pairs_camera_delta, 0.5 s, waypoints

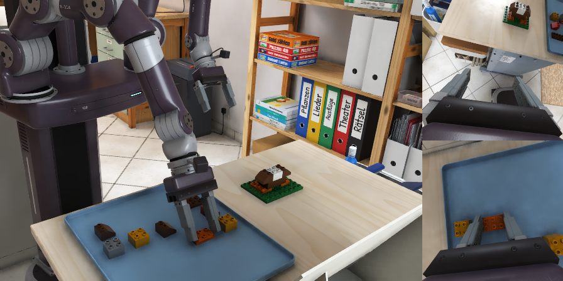R -16 183 848, 27 96 -3, -81 20 -56, 47. L 25 -110 1305, 32 94 -15, -79 17 -60, 94. Base. Camera 537, 4 -91 -41

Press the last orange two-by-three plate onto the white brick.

R: position x=+7 y=-31 z=-5 rotation rx=+0.3 ry=-4.2 rz=-2.3 grip=-10 | L: position x=+0 y=+0 z=+0 rotation rx=+0.0 ry=+0.0 rz=-0.1 | base forward=+0 left=+0 turn_left=+0.0
